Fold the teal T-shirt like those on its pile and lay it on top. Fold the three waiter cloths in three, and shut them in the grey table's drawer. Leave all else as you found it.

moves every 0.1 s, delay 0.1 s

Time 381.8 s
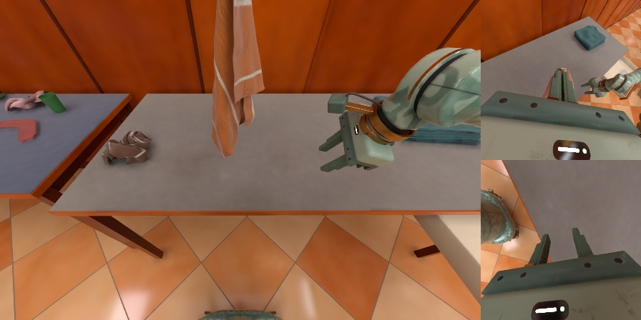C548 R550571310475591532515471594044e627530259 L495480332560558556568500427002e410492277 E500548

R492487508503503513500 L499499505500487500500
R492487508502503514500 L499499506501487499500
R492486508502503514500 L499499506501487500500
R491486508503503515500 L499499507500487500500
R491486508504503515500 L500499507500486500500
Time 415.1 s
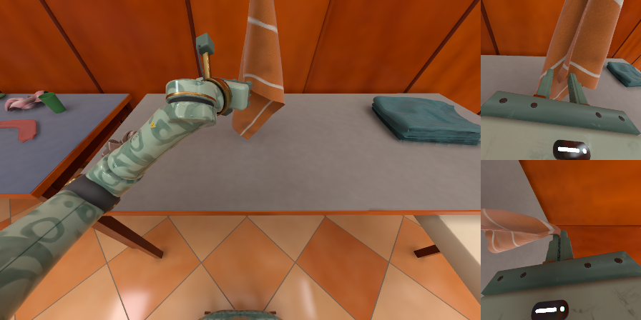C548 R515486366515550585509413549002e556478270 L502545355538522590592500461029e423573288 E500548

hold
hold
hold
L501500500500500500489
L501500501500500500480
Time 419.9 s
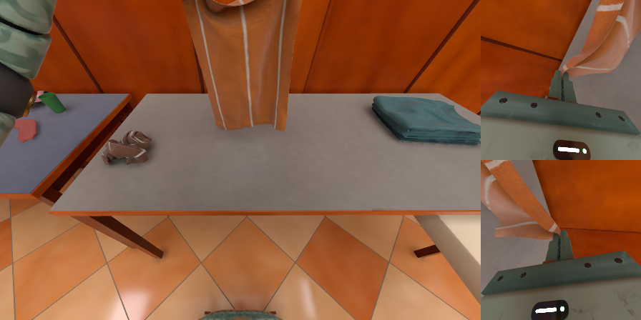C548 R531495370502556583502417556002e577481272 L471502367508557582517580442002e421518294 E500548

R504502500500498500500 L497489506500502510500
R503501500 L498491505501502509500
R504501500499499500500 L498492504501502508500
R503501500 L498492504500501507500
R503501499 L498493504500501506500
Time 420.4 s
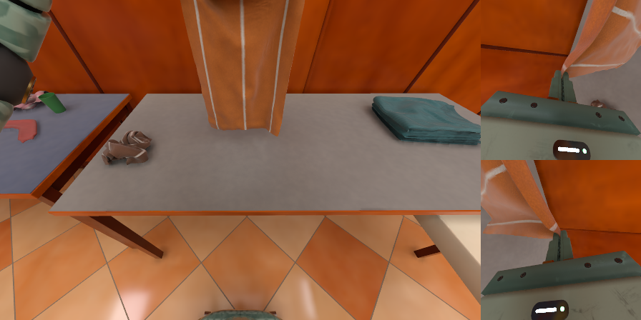C548 R533496370500557582501418557002e579482272 L470498370501558582503581442002e425514293 E500548

R502500499500499500500
hold
hold
hold
L500499499
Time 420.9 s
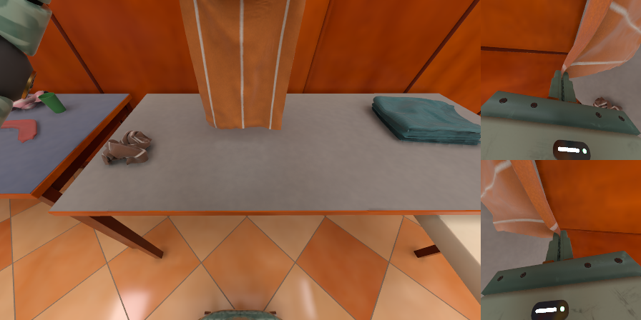C548 R533497370500557582500418557002e580483272 L469497370500558582500582442002e426513293 E500548

hold
hold
hold
hold
hold
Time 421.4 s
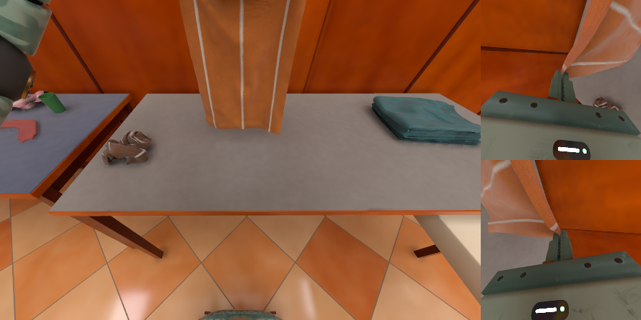C548 R533497370500557582500418557002e580483272 L469497370500558582500582442002e426513293 E500548

hold
hold
hold
hold
hold
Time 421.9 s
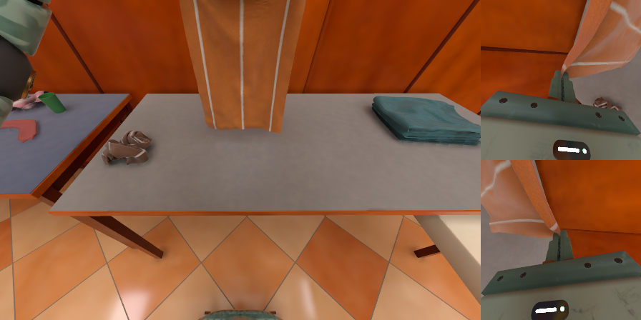C548 R533497370500557582500418557002e580483272 L470497370500558582500582442002e426513293 E500548

hold
hold
hold
hold
hold
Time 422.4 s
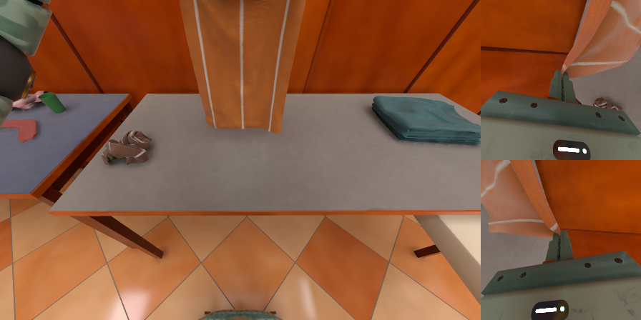C548 R533497370500557582500418557002e580483272 L470497370500558582500582442002e426513293 E500548

hold
hold
hold
hold
hold
hold
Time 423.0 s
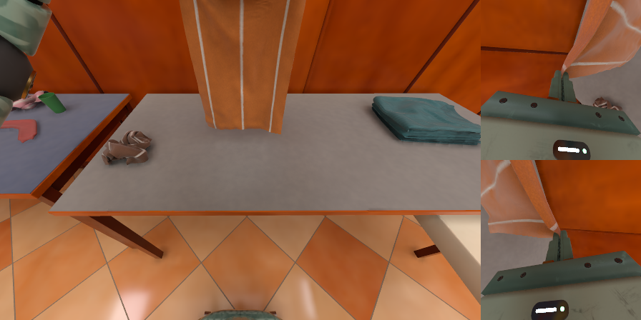C548 R533497370500557582500418557002e580483272 L469497370500558582500582442002e426513293 E500548

hold
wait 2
R500502505 L499501505
R501504510501500500500 L499504510501500501500
R501506513 L499507513502500501500
R501507513502500500500 L499508512502500500500
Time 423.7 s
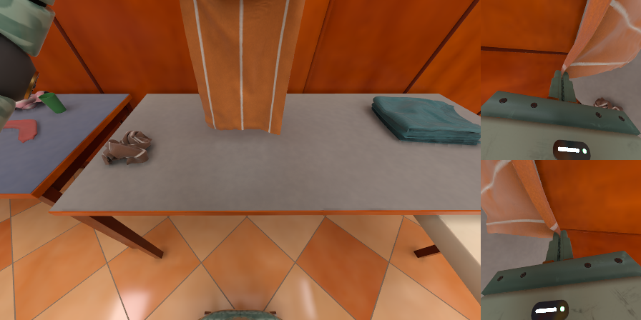C548 R534498373500557582500418557002e579484274 L469498373500557582500582443002e427514294 E500548

R501508510 L499507510502500500500
R501509508502500500500 L499508509502500500500
R501510507502501500500 L500510507502501500500
R500512505502500500500 L499512505502500500500
R500514501501500500500 L499513501501500500500
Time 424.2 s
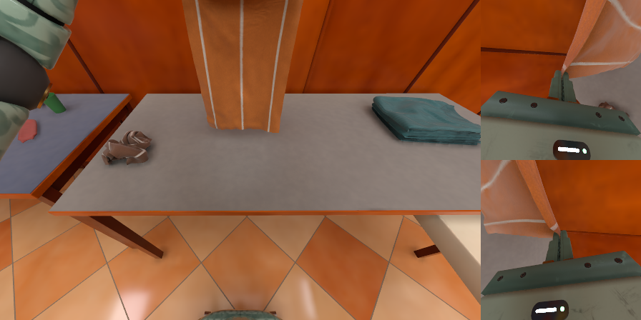C548 R534503378500554584500416554002e579487277 L469503379501555584500584445002e426518295 E500548

R501515498499500500500 L500515498499500500500
R500514494496500500500 L501515493497500500500
R500514490495500500500 L500514490495500500500
R500512485494500500500 L499512485494500500500
R500510481494500500500 L500510481493500500500
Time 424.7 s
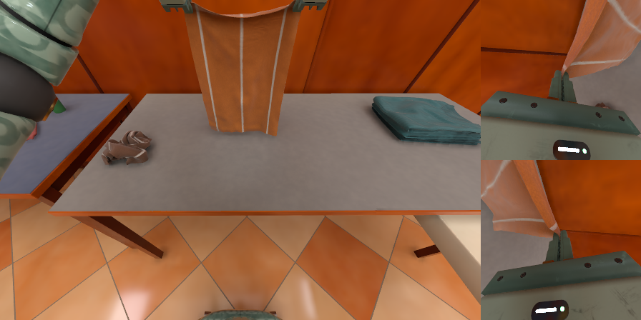C548 R534511375500558581500419558002e582488276 L469512375500559581501581441002e423522295 E500548

R500510479493500501500 L500510479493500501500
R500512478493500500500 L500511479493500501500
R500512479493500500500e505495494 L500512480493500500500
R500513480492500500500e504495493 L500513480493500500500
R499513479492500500500 L500513479492501500500
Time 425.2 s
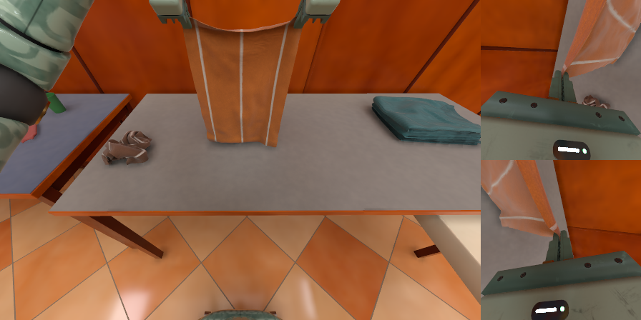C548 R534517366500567575500425567002e586486273 L469517366500567574500574433002e419523294 E500548

R500514479492500500500 L500514479492501500500
R500514479492500500500 L500514479492500500500
R500515479492500500500 L500515479492500500500
R500516479493500500500 L501515479493500500500
R500517479494500500500 L500517479493500500500
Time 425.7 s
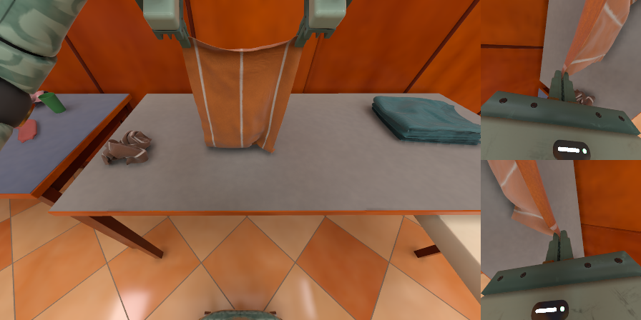C548 R534525355500576565500435576002e589486271 L469525355500576565500565424002e414523293 E500548

R500518479494500500500 L500518479494500500500
R500520479494500500500 L500519480494500500500
R500521479494500500500 L500520480494500500500
R500521480494500500500 L500521480494500500500
R500522480494500500500 L500522480494500500500
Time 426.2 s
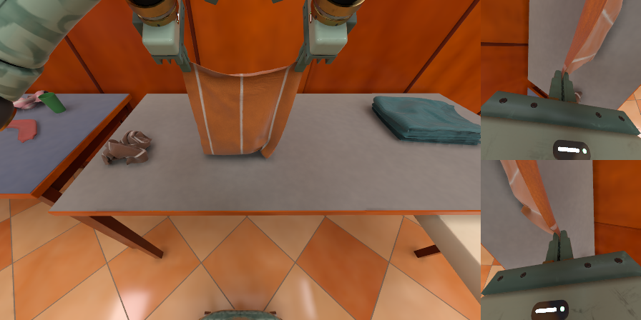C548 R534535345500582557500443582002e593487270 L469535345500582557500557418002e409524291 E500548

R499522480494500500500 L500522480494500500500
R500522480494500500500 L500522480494500500500
R500522481494500500500 L500522480494500500500
R500522481495500500500 L500521480494500500500
R500521480495500500500 L501520480494500500500
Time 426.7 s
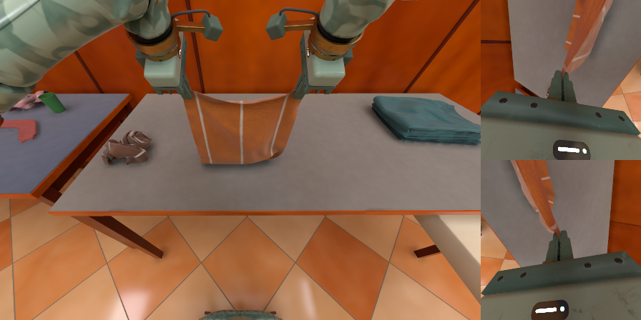C548 R534547335500587549501451587002e596490270 L469547335500587549500549413002e404526289 E500548

R500520480494500500500e504501499 L500519481495500500500
R500519480494500500500 L500519480495500500500
R499517480495500500500 L500517480494500500500
R500516480495500500500 L500516480494500500500
R500514480494500500500 L500514480495500500500
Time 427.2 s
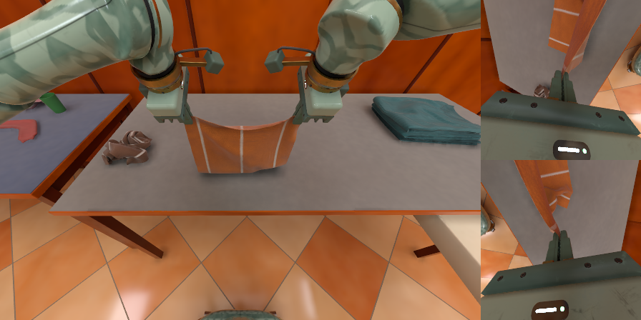C548 R534557325500591541501459591002e598491271 L469557325500592540500540408002e401528288 E500548

R500512480494500500500 L500512480495500500500
R500510480495500500500 L500510480495500500500
R500508480495500500500 L500508480495500500500
R500506480495500500500 L500506480495500500500e497502499
R500505480496500500500 L500505480495500500500e498501499
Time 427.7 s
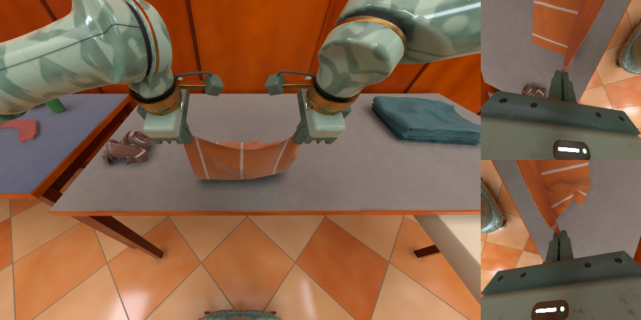C548 R534563314500595532501468595002e599493271 L469563314500595532500532405002e399528287 E500548

R500504480496500500500 L501504480496500500500
R500503480496500500500 L501503480496501500500
R500504480496500500500 L500503480496500500500
R500503481497499500500 L500503481496500500500
R500503481497500500500 L500503481497500500500
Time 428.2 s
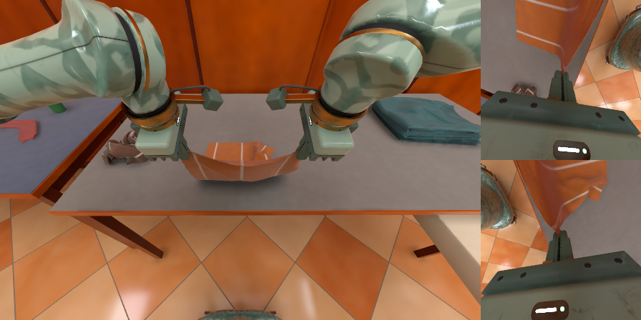C548 R534565305500596526501474596002e601493269 L469565305500597526500526403002e398526286 E500548

R500502481497500500500 L500502481497500500500
R500502481497500500500 L500502481497500500500
R500501482497500500500 L500501483497500500500
R500501484497500500500e500497497 L500501484497500500500
R500501485497500500500 L500501484497500500500
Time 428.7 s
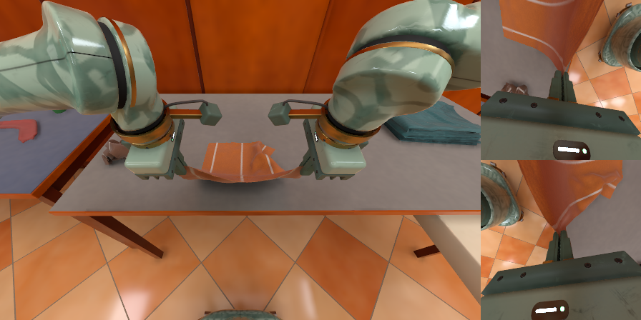C548 R534566295499598522501478598002e602493268 L469566295500598521500521402002e397524285 E500548

R500501485 L500500485
R500500486498500500500 L500500486498500500500
R500500487498500500500 L500500487497500500500
R500500488498500500500 L500500489
L500500493
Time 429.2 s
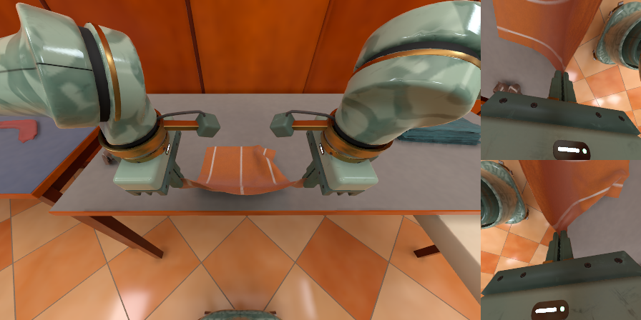C548 R534567289499598519501481598002e603492267 L469567288500598518500518402002e397522284 E500548

hold
R500499499499500500500 L500499499499500500500
hold
hold
R500500500
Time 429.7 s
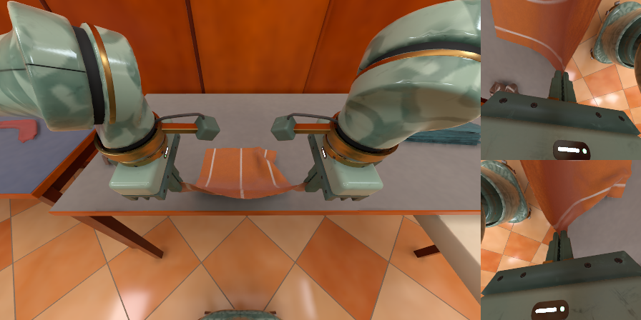C548 R534567287499598517501483598002e603492267 L469567287500599517500517401002e397521284 E500548

hold
hold
R500500498 L500500499
R500500495 L500500495
R500501492 L500501492499500500500
R500502492499500500500 L500502492e500505502
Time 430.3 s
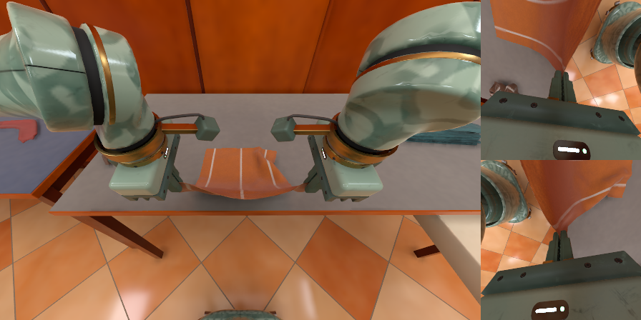C548 R534567286500598517501483598002e603492267 L469567286500599517500517401002e397521284 E500548

R500503494498500500500 L500504494498500500500e500506502
R500505497497500500500 L500505497497500500500
R500507499497500500500 L500506499497500500500
R500509501497500500500 L500509501498500500500
R500511502 L500512502498500500500
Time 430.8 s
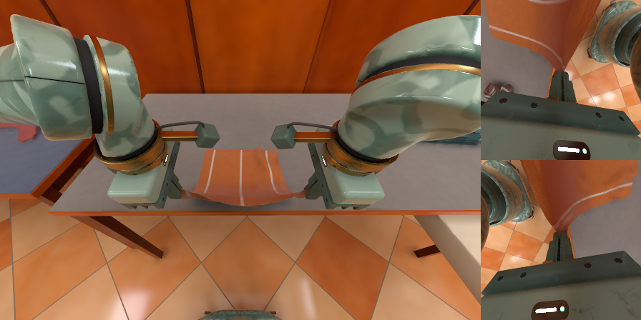C548 R534570284499599514501486599002e603494269 L469569284500599513500513401002e397524285 E500548

R500514503498500500500 L500514503497500500500
R500516504497500500500 L500516503497500500500
R499517505497500500500 L500517505497500500500
R500517506497500500500e495508509 L500517506497500500500
R500517506497500500500e496506508 L500517506497500500500
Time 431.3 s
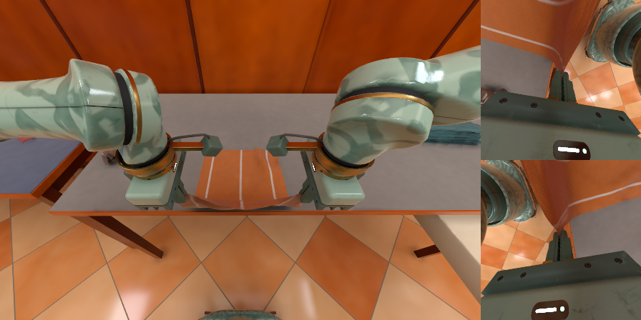C548 R534578287500600509500491600002e601498274 L469577286500600508500508400002e397532286 E500548

R500516507496500500500e496509509 L500517506497500500500
R500515507495500500500 L500516507495500500500
R500515509494500500500 L500515509494500500500
R500514510494500500500 L500514510494500499500
R500513511494500500500 L500514511494500499500
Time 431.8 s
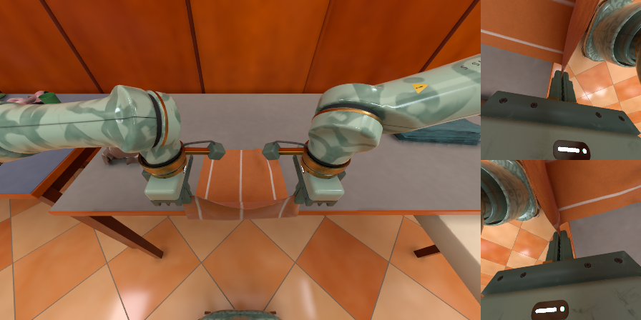C548 R534586291500600500500500600002e599504278 L469586291500600499500499400002e397540286 E500548

R500513513494500500500 L500513513494500500500
R500513514494500500500 L500513514494500500500
R500513514494500500500 L500513514494500500500e505514502
R499512514494500500500 L500512514494500500500e506514502
R499512514494500500500 L500512514494500500500
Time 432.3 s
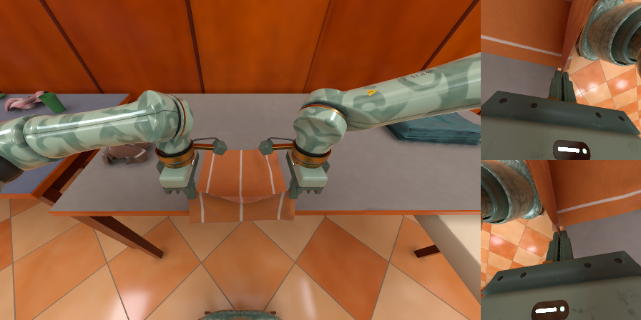C548 R534593298500599489500511599002e596510283 L469593298500599488500488401002e399547287 E500548

R500512514494500501500 L500512513494500500500
R501512513494500501500 L500512513494500500500
R500511513494500500500 L500512513495500500500
R500511512495500500500 L500511512495500500500
R500511511495500500500 L499511511495500500500
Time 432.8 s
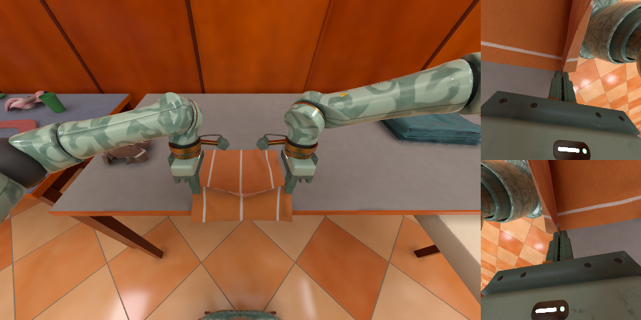C548 R533600306499598478500522598002e592516288 L469600305500597477500477403002e403551288 E500548

R500510511496500500500 L500510511495500500500
R500509511496500500500 L500510511496500500500
R500509510496500500500 L500509510496500500500
R500508510496500500500 L500509509496500500500
R500508509496500500500 L500508509496500500500
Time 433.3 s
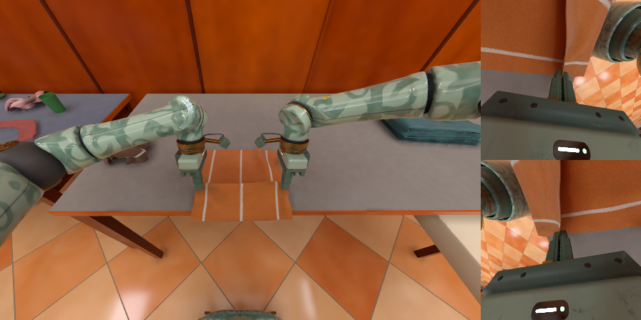C548 R534606312499595470500530595002e588521291 L469606311500595468500468405002e408554290 E500548

R499507509496500500500 L500507508497500500500
R500506508497500500500 L500506508497500500500
R500506507497500500500 L500506507497500500500
R500505506497500500500 L500505506
R500505505 L500504505498500500500
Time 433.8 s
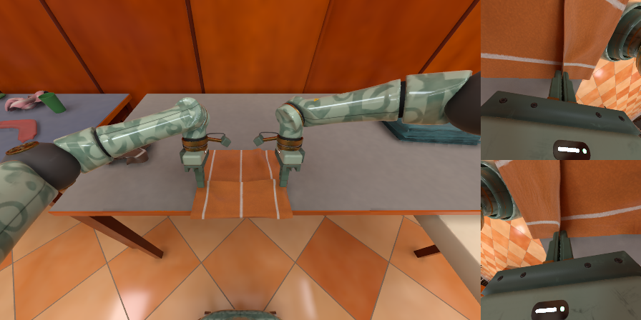C548 R534609316499593464500536593002e583526294 L469609315501593463500463407002e412556291 E500548

R500502503499500500500 L500502503
hold
hold
hold
R500499500500500500510 L500499500500500500510
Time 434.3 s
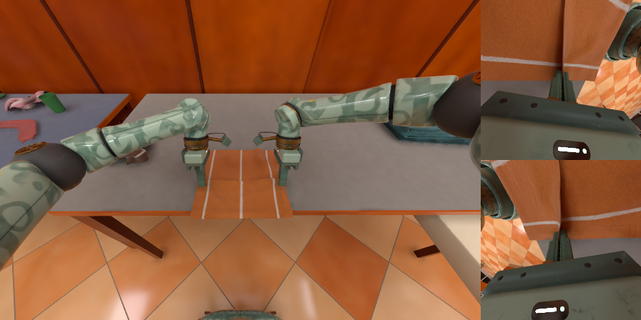C548 R534610317499593463500537593002e582526294 L469610317501593462500462407002e413556291 E500548

R500499501500500500520 L500498501500500500520
R500498501 L500497501
R500497501 L500497501
R500496502 L500497502
R500495503500500500504 L500495504500500501504
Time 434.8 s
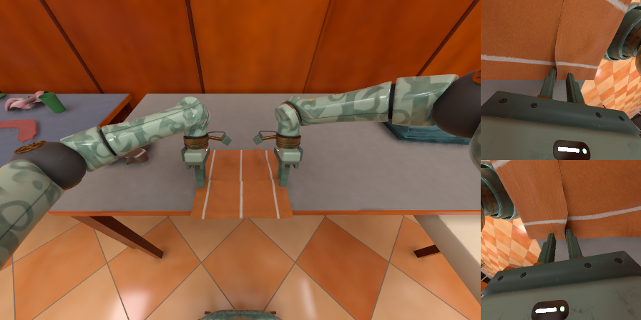C548 R534609318499593463500537593026e582526294 L469609318500592462500462408026e414555292 E500548

R500490505 L500490506
R500486507 L500486507501500500500
R500486505502500500500 L500486504503500500500
R499488501505500500506 L500488501505500500506
R500488499507500500500 L500488499506500500500
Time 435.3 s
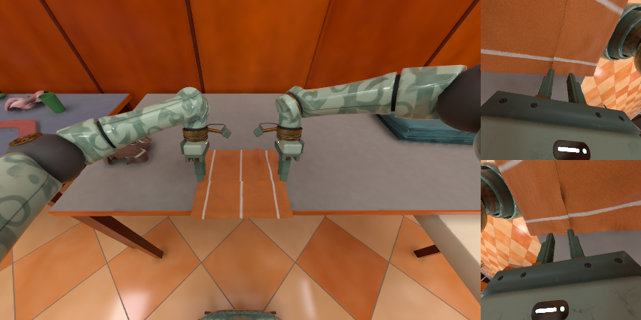C548 R534603320499594466500534594032e582522293 L469603320500594465500465406032e414551293 E500548

R500486498508500500503 L500486499508500500503
R500484497509500500500 L500484498509500500500
R500482497510500500504 L500482497510500500504
R501480496511500500500 L500480496511500500500
R501479495511500500500 L500479495511500500503e488493496
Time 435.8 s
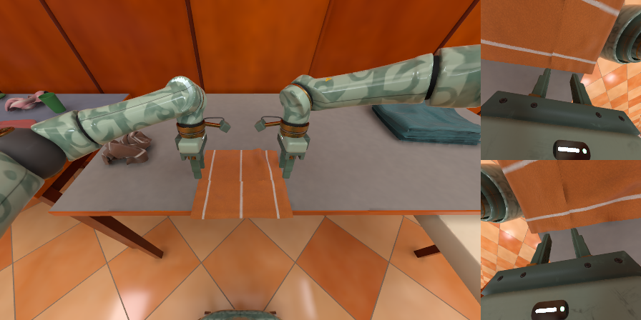C548 R534595319499598482500518598039e588514289 L469595319500598482500482402039e408547291 E500548

R501478493512500500500e512478487 L500478494511500499500
R502479492512500500505 L500479492511500500500
R503479489511500500500 L500478489511500500500
R504481487510500500500 L500481487510500500503
R504481488509500500500 L500481488510500500500
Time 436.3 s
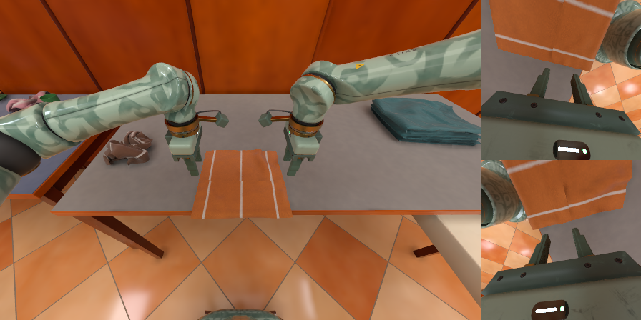C548 R535586316499600503500497600044e595505282 L469585315500600501500501400045e402542289 E500548

R504483488508500500500 L500483488509500500500
R504486489507500499500 L500485489507500500500
R504489491506500499503 L500488491505500500500
R502493494503500500500
L500498498501500500500
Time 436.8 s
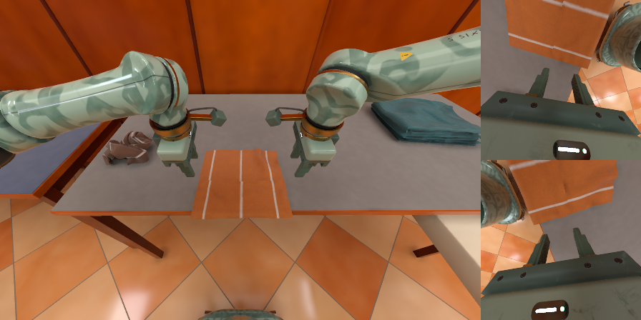C548 R537579311500599514500486599047e600501276 L469579311500599513500513401045e399537288 E500548

R500499500500500500500
R500500500
L500499499
hold
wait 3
B499500500
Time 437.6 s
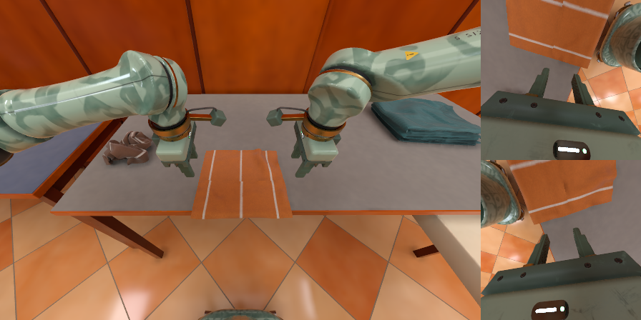C548 R537579311500599514500486599047e600501276 L469579310500599513500513401045e399537287 E500548

B490500500
B475500500
B462500500
B458500500
B464500500
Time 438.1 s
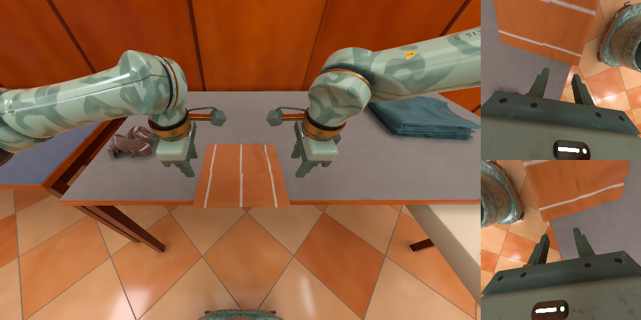C548 R537579311500599515500485599047e600501279 L469579311500599514500514401045e399537290 E500548

B479500500
hold
hold
hold
hold
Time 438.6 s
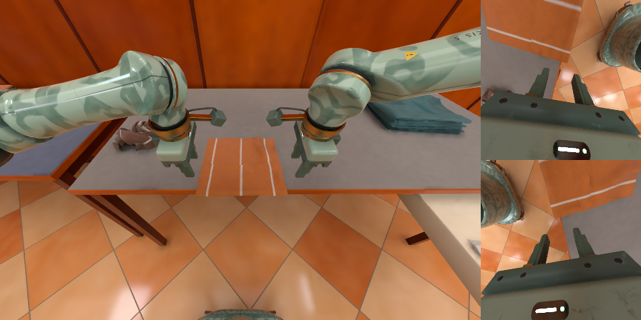C548 R537579311500599514500486599047e600501276 L469579310500599513500513401045e399537287 E500548

hold
hold
L500500504503500500500
L500500507506500500500
L500501509508500500500
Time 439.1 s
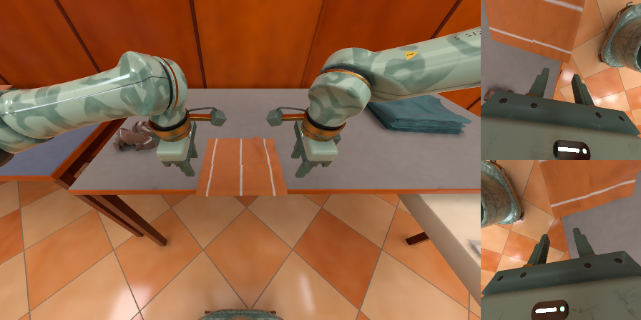C548 R537579311500599514500486599047e600501276 L469579312500598517500517402045e399538287 E500548

L500503510509500500500
L500503510510500500500
L500503510512500500500
L501504510513500500500
L500505509513500500500
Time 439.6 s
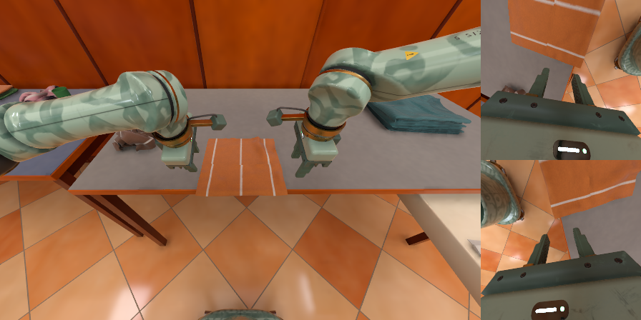C548 R537579311500599514500486599047e600501276 L469581318500593536500536407045e399542287 E500548

L500506508514500500500
L500507507515500500500
L500508506516500500500
L500508505517500500500
L500509503517500500500e499523494
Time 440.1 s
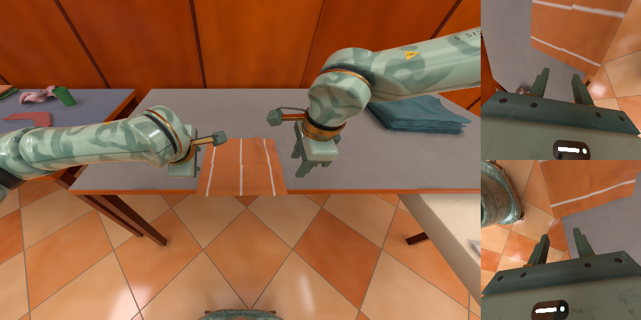C548 R537579311500599514500486599047e600501276 L469585321500580560500560420045e397550285 E500548

L500509502517500500500e499525493
L500510501517500500500
L500510499518500500500
L500511496518500500500
L500512493517500500500
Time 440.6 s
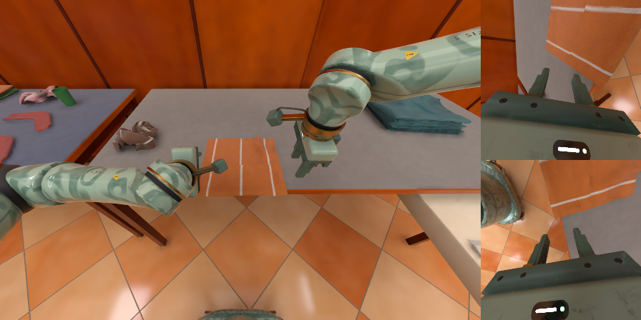C548 R537579311500599514500486599047e600501276 L469591321500556583500583444045e397563281 E500548

L500513489517500500500
L500513486517500500500
L500513483516500500500
L501514481515500500500
L501515477513500500500
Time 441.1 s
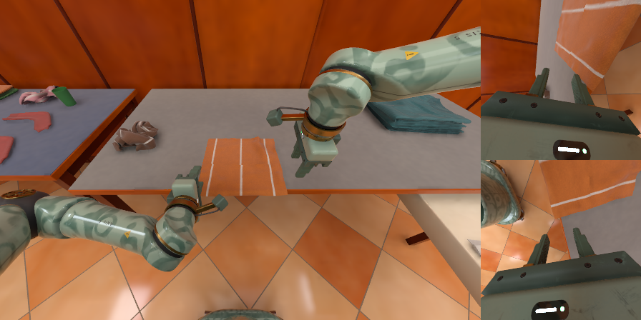C548 R537579311500599514500486599047e600501276 L469598314500533594500594467045e398575275 E500548

L500515473511500500500e505522487
L500516471509500500500e505521486
L500517472508500500500e505521486
L500519482505500500500
L500520493503500500500
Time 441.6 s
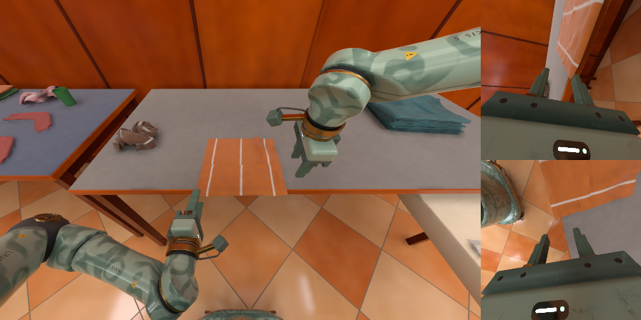C548 R537579311500599514500486599047e600501276 L469607301501518598500598482045e400586268 E500548

L500520499
L500519499
L500513500
L500505500
hold
